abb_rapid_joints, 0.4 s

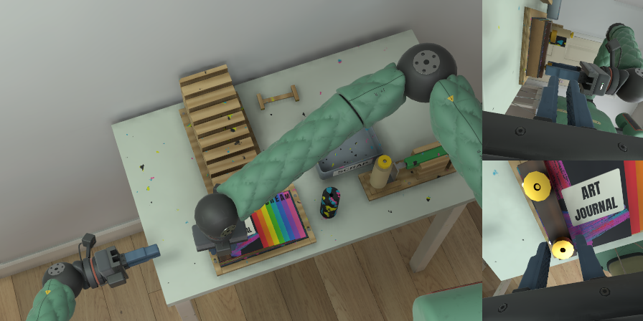R joints 94 -4 -102 105 -90 77 -67, 500 311 65, 0 0 -100, -8 -100 0, 33. L joints 88 90 -119 108 1 70 -32, 531 460 83, 3 -100 0, 0 0 100, 12. Torso joints 614. Base. Camera -30 371 1708, 40 -9 -91, -30 -95 -4
T_ROB_R: MoveAbsJ [93.8,-3.9,-102.3,104.5,-89.9,76.7,-67.1], vmax, fine, tool0;
T_ROB_R: g_MoveTo 33.2;
T_ROB_L: MoveAbsJ [87.8,90.0,-119.0,108.2,0.8,69.9,-32.1], vmax, fine, tool0;
T_ROB_L: g_MoveTo 12.4;
Set_torso [613.5];
Set_base [0.0,0.0,0.0];

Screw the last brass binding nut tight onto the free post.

T_ROB_R: MoveAbsJ [94.3,-3.9,-102.3,104.6,-89.4,76.6,-118.6], vmax, fine, tool0;
T_ROB_L: MoveAbsJ [88.0,90.2,-118.8,108.4,0.6,69.9,-31.7], vmax, fine, tool0;
Set_torso [610.2];
